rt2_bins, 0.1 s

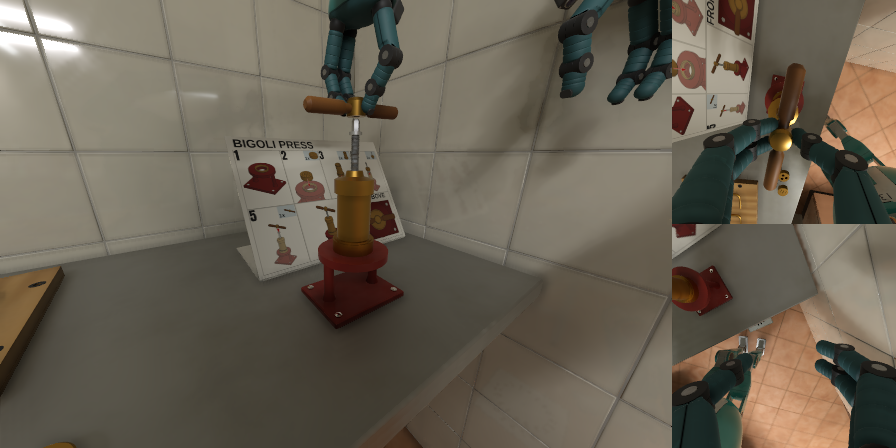R 479 -298 304, 1 0 -100, 19 -98 0, 69, tips 0 -44 145, 12 43 146, -12 42 147. L 528 -31 296, 4 -1 -100, -73 -68 -2, 14, tips 0 15 145, 12 -14 147, -12 -18 146. Base. Head 0 17. Camera 196 0 230, 96 0 -30, 0 -100 0

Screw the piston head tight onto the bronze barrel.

0 128 128 128 128 128 128 115 128 128 128 128 128 128 128 128 128 128 128 126 128 128 128 255 128 128 128 128 128 128 128 128 128 128 128 128 128 128
